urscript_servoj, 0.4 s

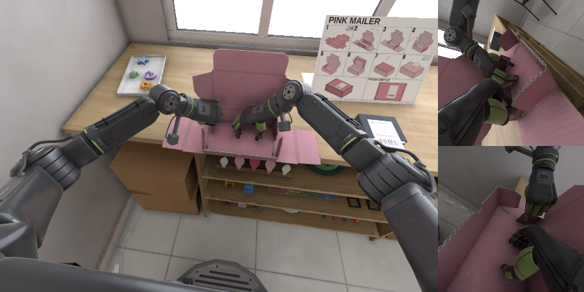R joints 60 15 -61 57 85 -66 -56, 561 -26 817, 2 0 -100, 10 99 0, 50, tips 14 17 124, 20 82 125, 4 81 125, -12 82 122, -27 84 109. L joints 50 35 -56 86 70 -48 -58, 577 104 845, 49 0 -87, -10 99 -5, 0, tips 14 -41 123, 16 -53 126, 6 -45 63, -10 -43 56, -22 -41 51. Torso joints 408. Base. Head 8 53. Camera 90 11 1370, 60 8 -80, 14 -99 0
servoj([1.0524, 0.2660, -1.0629, 1.0013, 1.4836, -1.1591, -0.9788]) # right
rq_move(123) # right
set_thumb([0.014, 0.017, 0.124]) # right
set_index([0.020, 0.082, 0.125]) # right
set_middle([0.004, 0.081, 0.125]) # right
set_ring([-0.012, 0.082, 0.122]) # right
set_little([-0.027, 0.084, 0.109]) # right
servoj([0.8718, 0.6041, -0.9809, 1.5062, 1.2274, -0.8436, -1.0061]) # left
rq_move(255) # left
set_thumb([0.014, -0.041, 0.123]) # left
set_index([0.016, -0.053, 0.126]) # left
set_middle([0.006, -0.045, 0.063]) # left
set_ring([-0.010, -0.043, 0.056]) # left
set_little([-0.022, -0.041, 0.051]) # left
set_torso([0.408])
set_base([0.000, 0.000, 0.0000])
set_head([0.1412, 0.9241])

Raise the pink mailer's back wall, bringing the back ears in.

servoj([1.0419, 0.2639, -1.0817, 0.9870, 1.4592, -1.1576, -0.9696]) # right
rq_move(98) # right
set_thumb([0.016, 0.004, 0.124]) # right
set_index([0.022, 0.083, 0.126]) # right
set_middle([0.004, 0.087, 0.125]) # right
set_ring([-0.012, 0.087, 0.122]) # right
set_little([-0.027, 0.087, 0.109]) # right
servoj([0.8682, 0.5921, -0.9882, 1.4735, 1.2365, -0.8433, -1.0282]) # left
set_thumb([0.023, -0.071, 0.108]) # left
set_index([0.023, -0.022, 0.109]) # left
set_little([-0.021, -0.041, 0.052]) # left
set_base([0.000, 0.000, -0.0003])
set_head([0.1429, 0.9219])
